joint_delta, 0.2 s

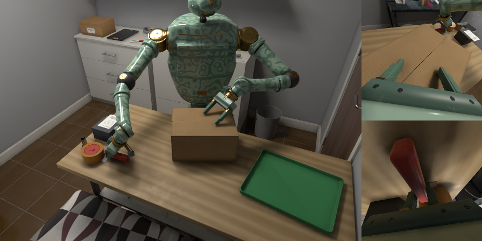R joints 69 33 -80 45 86 -108 -18, 541 -462 22, -18 -48 -86, 93 -36 0, 22. L joints 56 45 -69 126 60 -53 34, 441 31 179, 41 -70 -58, -86 -51 0, 88. Torso joints 344. Base. Camera 1467 -73 919, -80 -3 -60, -2 100 -2

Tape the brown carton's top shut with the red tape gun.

R501498500498498502498478 L501496496492506496500500 B500500500
